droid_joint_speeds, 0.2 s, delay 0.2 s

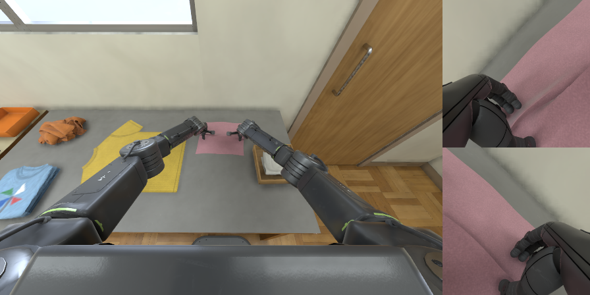R joints 51 9 -63 45 20 -46 51, 665 -106 792, 1 0 -100, 100 -8 1, 34, tips 13 20 104, 18 64 105, 3 68 105, -11 66 102, -23 67 92. L joints 59 7 -82 33 43 -34 41, 681 97 792, 1 0 -100, -100 8 -1, 40, tips 12 -14 104, 17 -66 105, 3 -69 105, -11 -66 102, -23 -67 92. Torso joints 786. Base. Head 0 54. Camera 124 0 1446, 58 0 -81, 0 -100 0

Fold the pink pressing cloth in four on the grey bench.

[-0.02, 0.02, 0.00, 0.06, -0.05, 0.00, 0.05, 0.82, -0.002, 0.005, 0.001, 0.000, -0.007, 0.001, 0.000, -0.010, 0.001, 0.000, -0.010, 0.000, 0.000, -0.007, 0.000, -0.01, 0.07, -0.02, 0.13, -0.11, -0.01, 0.13, 0.82, -0.001, -0.016, -0.004, 0.000, 0.013, -0.007, 0.000, 0.020, -0.002, 0.000, 0.014, 0.000, 0.000, 0.013, 0.000, 0.000, 0.000, 0.000, 0.00, 0.00, 0.00]
